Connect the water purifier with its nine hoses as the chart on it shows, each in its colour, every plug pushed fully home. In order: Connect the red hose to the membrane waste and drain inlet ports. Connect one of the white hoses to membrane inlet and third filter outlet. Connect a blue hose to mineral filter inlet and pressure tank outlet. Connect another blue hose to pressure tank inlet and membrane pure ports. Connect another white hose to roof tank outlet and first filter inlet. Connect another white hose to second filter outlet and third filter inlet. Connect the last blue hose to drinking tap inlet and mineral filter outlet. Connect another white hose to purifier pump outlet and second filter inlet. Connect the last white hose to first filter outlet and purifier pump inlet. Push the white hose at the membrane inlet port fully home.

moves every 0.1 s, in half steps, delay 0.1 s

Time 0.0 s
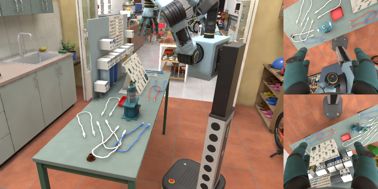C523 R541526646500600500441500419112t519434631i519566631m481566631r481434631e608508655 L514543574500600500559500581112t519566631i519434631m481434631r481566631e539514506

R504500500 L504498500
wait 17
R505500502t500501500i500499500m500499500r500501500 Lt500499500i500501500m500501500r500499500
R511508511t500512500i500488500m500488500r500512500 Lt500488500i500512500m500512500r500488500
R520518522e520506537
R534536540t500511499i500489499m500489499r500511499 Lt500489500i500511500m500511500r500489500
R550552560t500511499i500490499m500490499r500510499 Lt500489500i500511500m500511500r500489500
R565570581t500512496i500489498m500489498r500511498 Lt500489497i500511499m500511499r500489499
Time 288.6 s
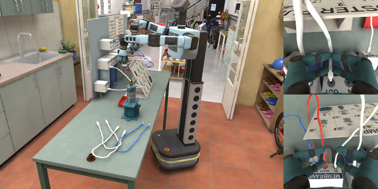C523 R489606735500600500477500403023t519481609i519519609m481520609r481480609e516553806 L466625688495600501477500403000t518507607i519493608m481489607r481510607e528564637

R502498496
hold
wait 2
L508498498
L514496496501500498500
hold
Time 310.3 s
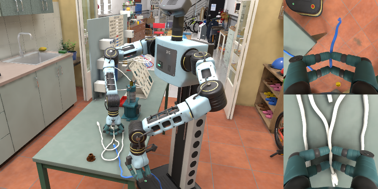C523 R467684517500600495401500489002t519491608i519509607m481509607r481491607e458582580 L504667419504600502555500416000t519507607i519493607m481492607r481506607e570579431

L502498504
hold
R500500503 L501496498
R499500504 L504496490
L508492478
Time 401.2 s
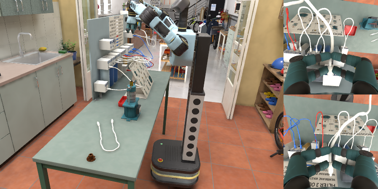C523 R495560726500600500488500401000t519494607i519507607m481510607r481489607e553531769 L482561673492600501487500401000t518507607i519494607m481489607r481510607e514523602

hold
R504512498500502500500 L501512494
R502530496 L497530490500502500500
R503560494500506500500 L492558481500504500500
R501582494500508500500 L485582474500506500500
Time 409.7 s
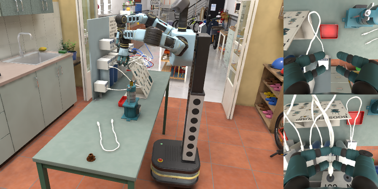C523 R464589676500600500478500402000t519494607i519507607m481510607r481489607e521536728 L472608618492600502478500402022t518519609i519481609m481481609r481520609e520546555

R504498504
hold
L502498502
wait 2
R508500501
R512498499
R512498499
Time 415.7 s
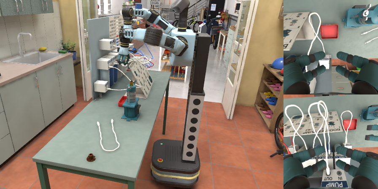C523 R478575669501600500472500404022t519481609i519519609m481519609r481481609e526529729 L473605618492600502475500403022t518519609i519481609m481481609r481520609e521546554

R553480532500560500500e531474542 L541404509500534498500
R556478555498574500500e544470559 L545392525498542498500
R553482584496584498500e555474579 L542396553496550496500
R546486610496588498500e562482592 L537408583497554494500
R540488629496588496500e567494598 L529426614495560491500
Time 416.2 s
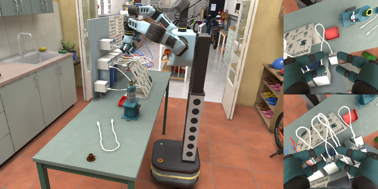C523 R489571679500600498430499429022t519481609i519519609m481519609r481481609e533523739 L481585623494600503449500414022t518519609i519481609m481481609r481520609e523541555

R535490635496586496500e572502597 L525442636493562491500e449446615
R530492624496576496500e567510584 L523452650493564491500e448452635
R528494606498564498500e559512567 L523458650493564493500e455462644
R521496577498548498500e545512547 L523462635493558495500e466474637
R516496552500534498500 L519470615494548497500e478484620
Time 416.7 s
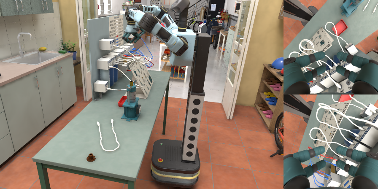C523 R495570704500600495403499478022t519481609i519519609m481519609r481481609e548524759 L486573651501600498416500445022t518519609i519481609m481481609r481520609e514530578

R509496527500520498500 L514478586496536498500
R505498511 L510484557498526498500
L507492531
hold
hold
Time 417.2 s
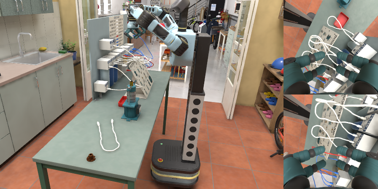C523 R496570710500600494401500489022t519481609i519519609m481519609r481481609e552525763 L488569667502600495406500465022t518519609i519481609m481481609r481520609e511528597

hold
hold
hold
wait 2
R501498494 L501500494
hold
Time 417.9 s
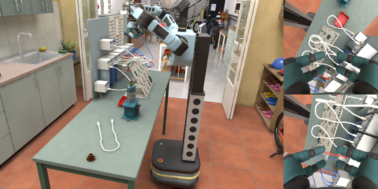C523 R496570710500600495401500489022t519481609i519519609m481519609r481481609e552525763 L488569667502600495406500465022t518519609i519481609m481481609r481520609e510528598

hold
hold
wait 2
B500502500
B501507500
R502500496 B502514500
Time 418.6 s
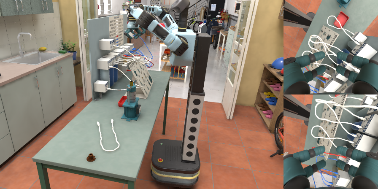C523 R496569709500600495401500489022t519481609i519519609m481519609r481481609e552525763 L488569667502600495406500465022t518519609i519481609m481481609r481520609e510528597

B503522499
B505529499
B506536499
B507543499
B507548499
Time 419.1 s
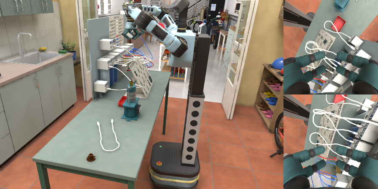C523 R492570697500600495401500490022t519481609i519519609m481519609r481481609e548524750 L484569654502600495406500465022t518519609i519481609m481481609r481520609e507528584

B508553499
B509558499
B510562499
B510564499
B510567498
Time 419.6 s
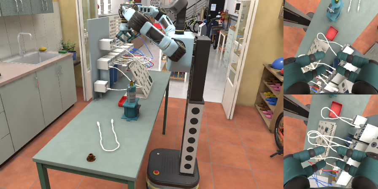C523 R484570668500600494400500490022t519481609i519519609m481519609r481481609e541524721 L476569626502600495406500466022t518519609i519481609m481481609r481520609e498528556

B510568498
R504498498 L504498498 B511568499
B511568499
B510567498
B510565498
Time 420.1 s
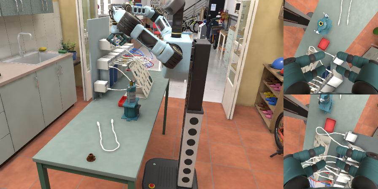C523 R474569633500600495400500491022t519481609i519519609m481519609r481481609e531525686 L465569590502600495406500466022t518519609i519481609m481481609r481520609e487528521

B510562499
B509558499
B508553499
B507548499
B507542499
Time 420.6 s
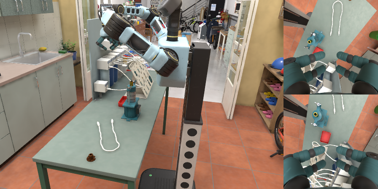C523 R464569601500600495400500491022t519481609i519519609m481519609r481481609e522525654 L456569558502600496406501467022t518519609i519481609m481481609r481520609e477528489

B506536499
B504529499
B503522500
B502515500
B501507500
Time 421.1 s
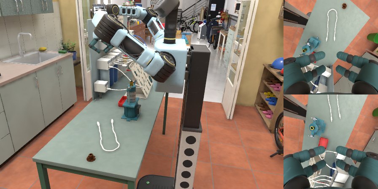C523 R459569583500600495400500491022t519481609i519519609m481519609r481481609e517525637 L450569541502600496406501467022t518519609i519481609m481481609r481520609e471528472

hold
hold
R504514504 L502514504
R502530498500498500500 L498530498
R500558496 L494560495
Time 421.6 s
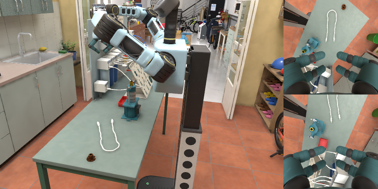C523 R459570583500600495400500491022t519481609i519519609m481519609r481481609e516525635 L450570540502600495406500467022t518519609i519481609m481481609r481520609e471528470

R500582498500496500500 L490586497e480530494
R502596500500494500500 L486616501e476540494
R504598502500494500500 L486638503e472548497
R504582502 L484654502e470558501
R504560500500496500500 L484660501e469564507
